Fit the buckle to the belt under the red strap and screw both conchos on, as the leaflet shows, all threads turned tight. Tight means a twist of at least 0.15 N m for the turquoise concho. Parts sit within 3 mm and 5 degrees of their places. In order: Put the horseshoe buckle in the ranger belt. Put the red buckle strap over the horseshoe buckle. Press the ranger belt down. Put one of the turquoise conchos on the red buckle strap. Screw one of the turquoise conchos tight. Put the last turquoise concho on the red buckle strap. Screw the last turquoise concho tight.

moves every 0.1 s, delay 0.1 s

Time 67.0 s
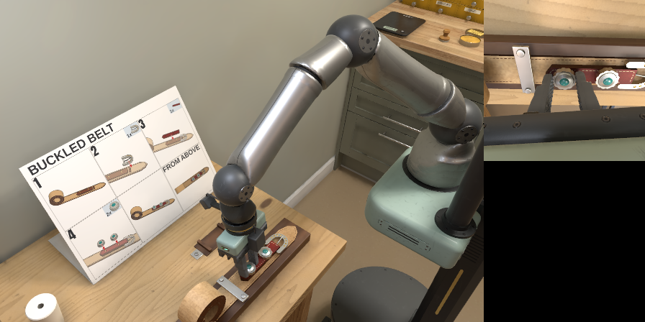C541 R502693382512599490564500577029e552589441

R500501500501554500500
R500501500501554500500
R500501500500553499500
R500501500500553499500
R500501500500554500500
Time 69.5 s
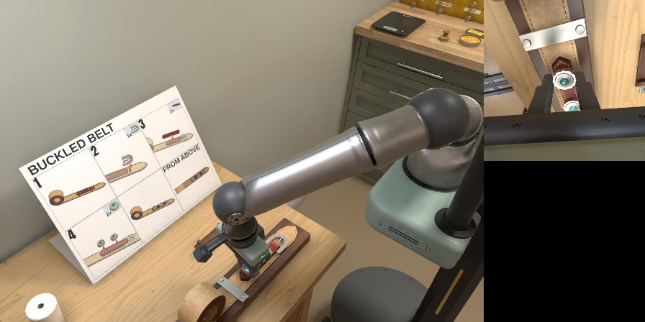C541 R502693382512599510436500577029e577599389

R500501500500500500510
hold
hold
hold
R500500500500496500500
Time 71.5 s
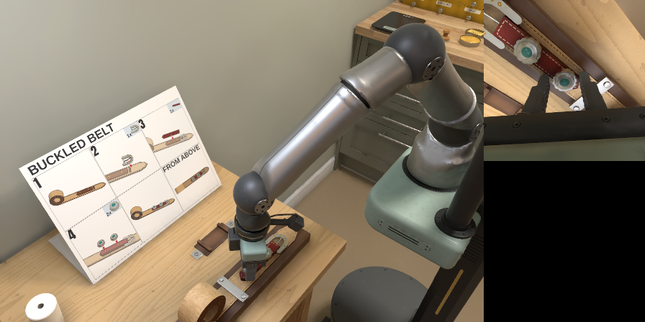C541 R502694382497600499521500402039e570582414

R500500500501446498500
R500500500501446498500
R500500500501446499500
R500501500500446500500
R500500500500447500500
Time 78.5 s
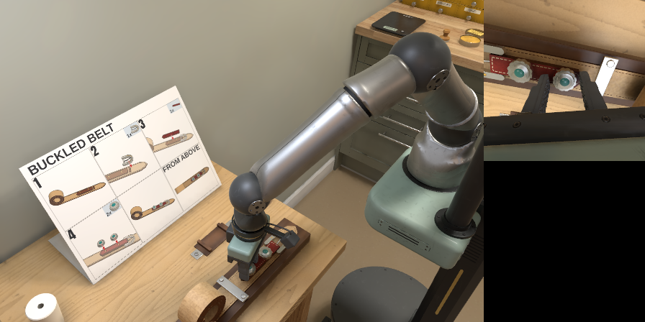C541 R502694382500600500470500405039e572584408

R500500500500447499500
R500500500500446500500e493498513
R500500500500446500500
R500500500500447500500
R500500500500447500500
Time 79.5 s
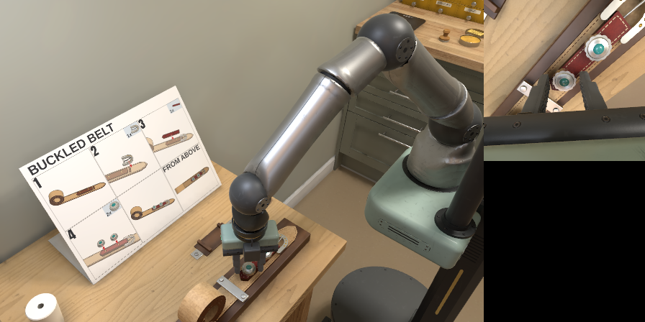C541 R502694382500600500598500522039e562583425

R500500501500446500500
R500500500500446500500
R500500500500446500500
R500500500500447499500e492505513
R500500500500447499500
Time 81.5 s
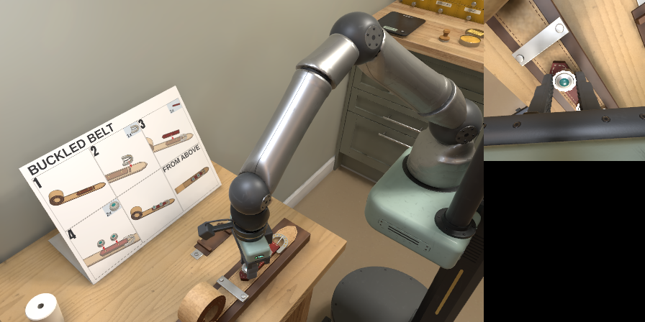C541 R502694382500600500477500597029e553588440

R500500500500554500500
R500500500501554500500
R500500500501553500500
R500500500500554500500
R500500500500554500500
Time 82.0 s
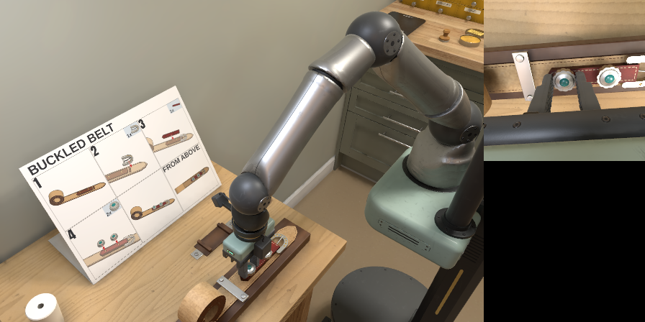C541 R502694382500600500572500569029e559585431

R500500500500554500500
R500500500500553500500
R500500500500553500500e510498482
R500500500500554499500
R500500500500554499500
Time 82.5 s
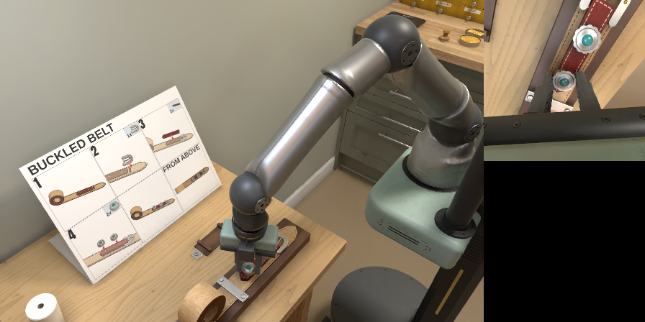C541 R502694382500600500596500472029e564583423

R500500500500554500500
R500499500500554500500
R500499500500554500500
R500499500500553500500
R500499500500553500500e509503482
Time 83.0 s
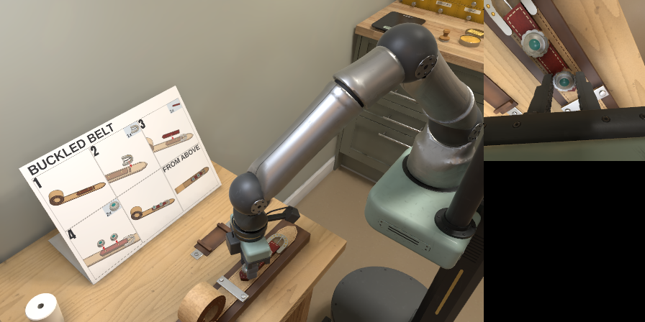C541 R502694382500600500523500403029e569583415

R500499500500554500500
R500499500500554500500
R500499500500554500500
R500499500500554500500
R500499500500553500500
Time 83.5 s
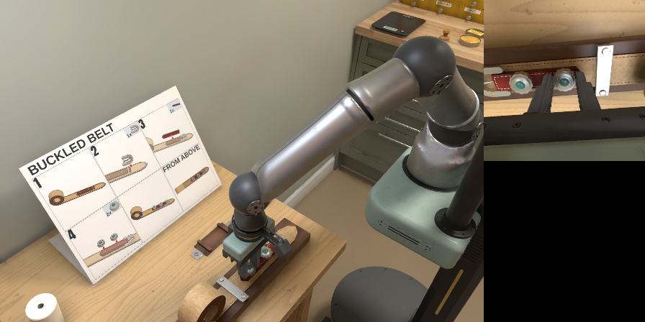C541 R502694382500600500427500431029e574585406

R500499500500553500500
R500499500500554500500e510508482
R500499500500554500500
R500499500501553500500
R500499500500554499500
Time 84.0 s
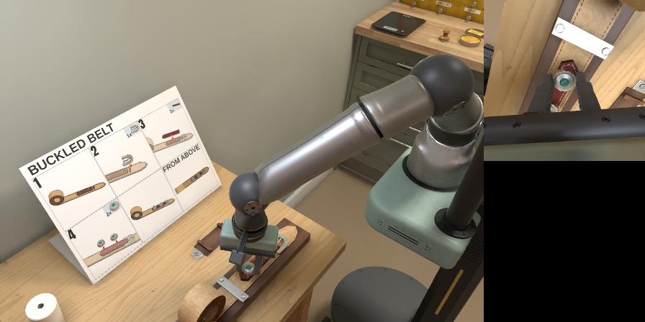C541 R502694382500600500404500528029e578589397

R500499500500550500500
R500499500500530500500
R500499500500510500500
hold
hold
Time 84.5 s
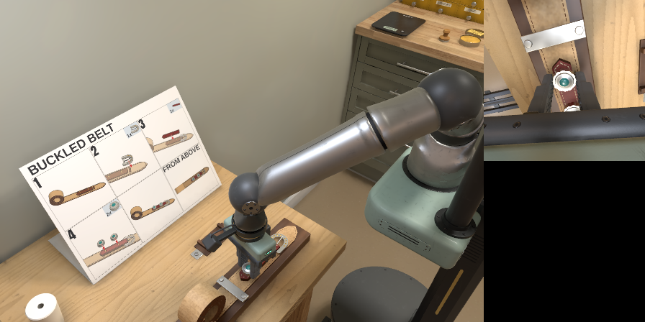C541 R502694382500600500436500576029e581592392

hold
hold
hold
R500498500
hold
hold
R500498500500500500510
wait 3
R500501500500488500500
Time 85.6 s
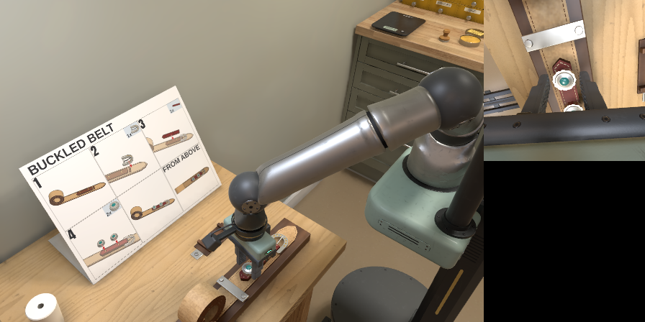C541 R502694382500600500436500576039e581592392

R500501500500465500500e497496506
R500500501500451500500
R501500500500447500500
R500500500500446500500
R500500500500446500500
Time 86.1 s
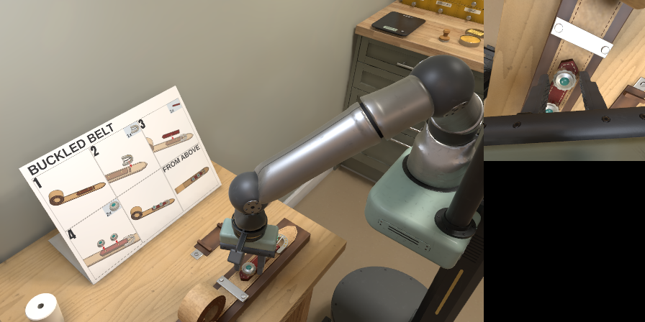C541 R502694382500600500400500510039e579589397

R500500500500446500500
R500500500500446500500
R500500500500446500500
R500499500500447500500e493496513
R500500500500447500500
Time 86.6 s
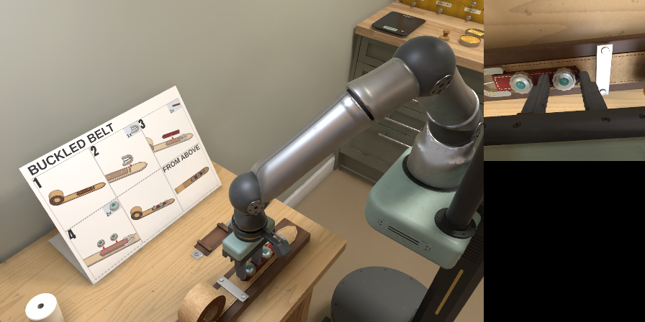C541 R502694382500600500442500419039e574585406

R500500499500446500500
R500499501500446500500
R500500500500446500500
R500501500500447499500
R500500500500447499500
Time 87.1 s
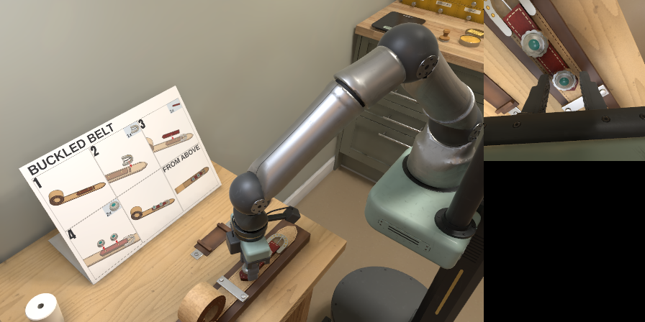C541 R502694382500600500542500409039e569583414

R500500500500446500500e493499512
R500500500500446500500
R500500500500446500500
R499500501500447500500
R500500500500447500500
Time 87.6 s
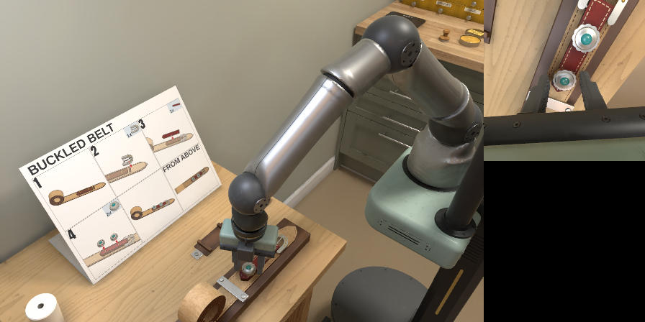C541 R502694382500600500600500490039e564583423

R500500499500446500500
R500500500500446500500
R500500500500447500500e493503513
R500500500500447500500
R501500500500446500500
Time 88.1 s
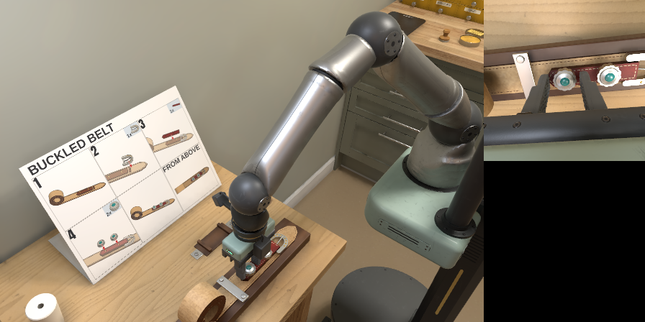C541 R502694382500600500558500581039e559584431

R500500501500446500500
R500500500500446499500
R500500500500447499500
R500500500499447500500e492506513
R500500500499459500500
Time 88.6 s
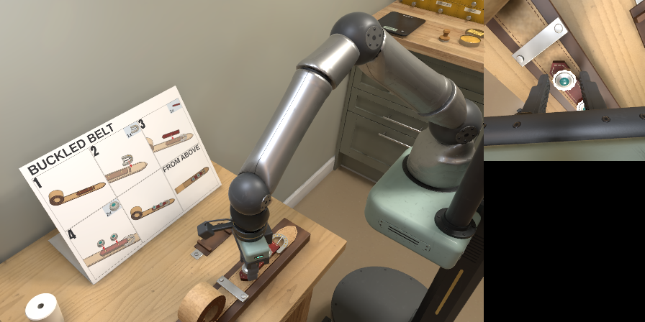C541 R502694382500600500459500591039e553588440

R500500500500481500500
hold
R500500499500500500500
R500500500500500500461
hold
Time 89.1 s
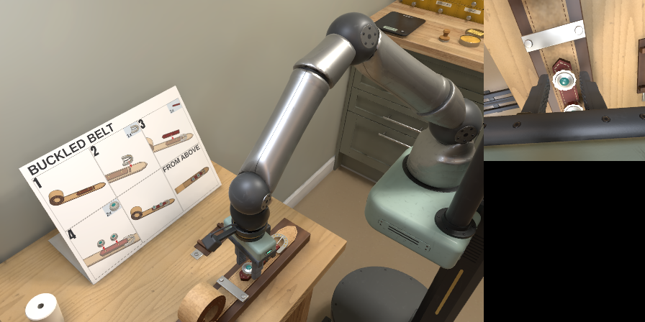C541 R502694382500600500436500576039e552589442

R500500500
hold
R500500500500513500500
R500500500500535500500
R500500500500549500500
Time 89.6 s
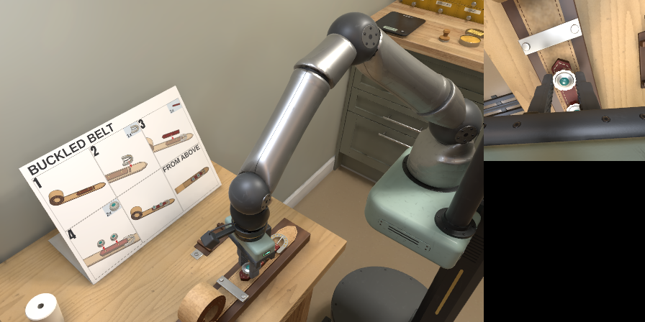C541 R502694382500600500449500586029e552589441

R500500500500553500500
R500500500500554500500
R500500500500554500500
R500500500500554500500
R500500500500553500500e511495482
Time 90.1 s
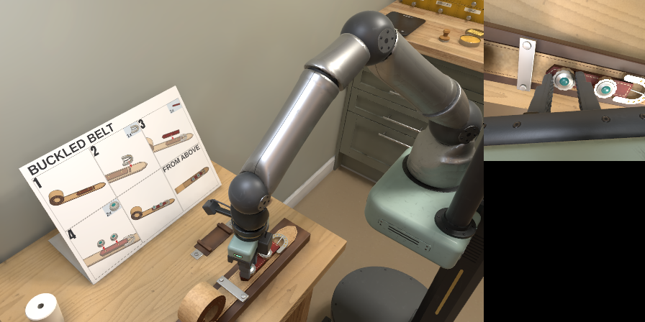C541 R502694382500600500548500588029e557585434

R500500500501553500500
R500500500501554500500
R500500500500554500500
R500500500500554500500
R500500500500554500500
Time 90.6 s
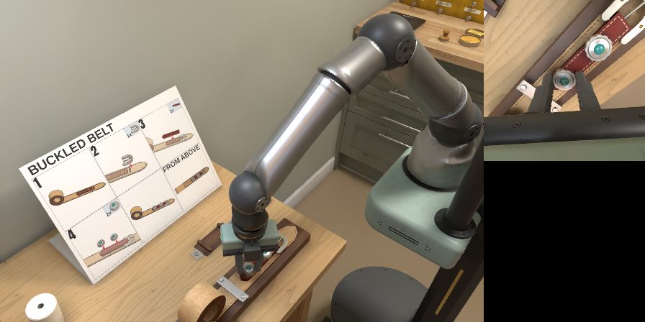C541 R502694382500600500600500503029e563583425

R500500500500554500500
R500500500500553500500
R500500500500553500500
R500500500500554500500e510501482
R500500500500554500500
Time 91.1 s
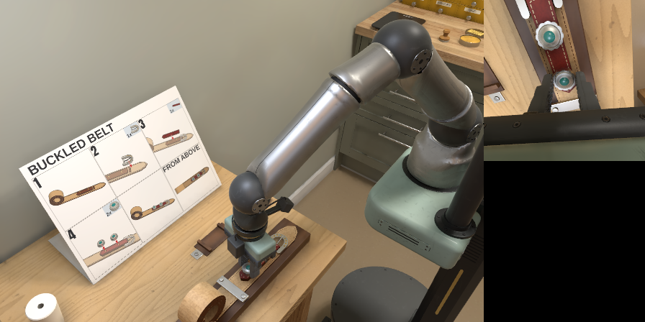C541 R502694382500600500553500415029e567583418

R500500500500554500500
R500500500500554499500
R500500500500554500500
R500500500500553500500
R500500500500553500500e509505482
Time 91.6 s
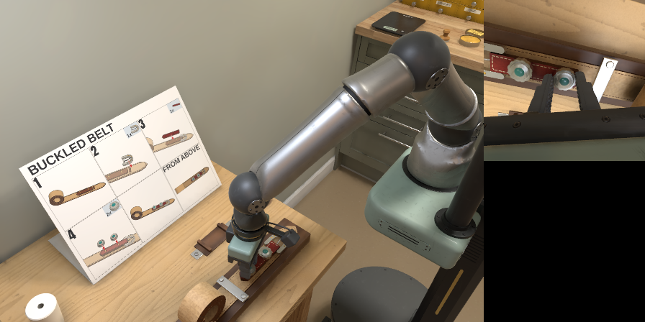C541 R502694382500600500452500412029e572584409

R500500500500554500500
R500500500501554500500
R500500500501554500500
R500500500500554500500
R500500500500553500500
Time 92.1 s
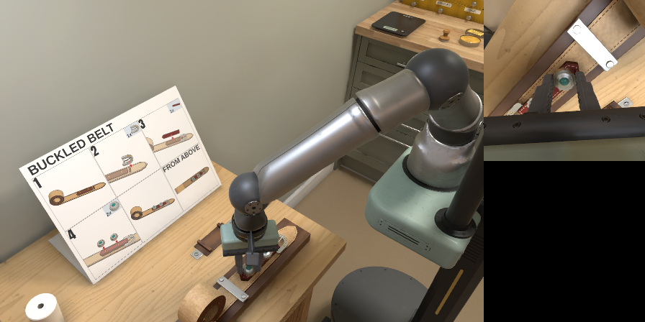C541 R502694382500600500400500497029e577587400

R500500500500554500500e509510483
R500500500500554500500
R500500500500546500500
R500500500500532500500
R500500500500518500500
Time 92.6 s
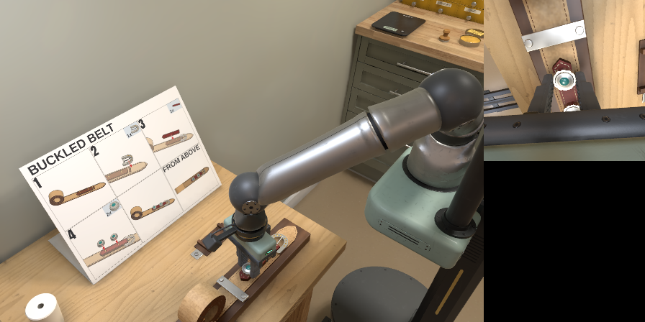C541 R502694382500600500439500579029e581592392

R500500500500508500500
hold
hold
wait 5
R500501500500506500500
R500501500500511500500
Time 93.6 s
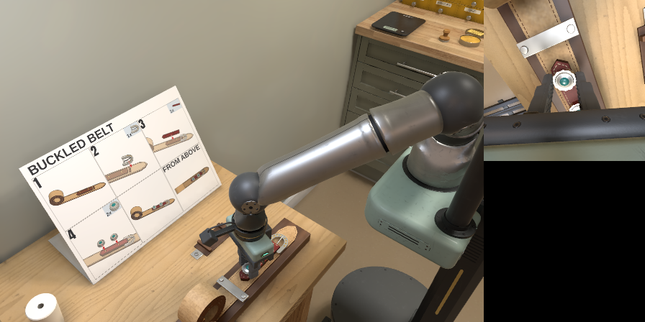C541 R502694382500600500448500585029e582593391

R501501500500509500500
hold
hold
R500501500500501499511
hold
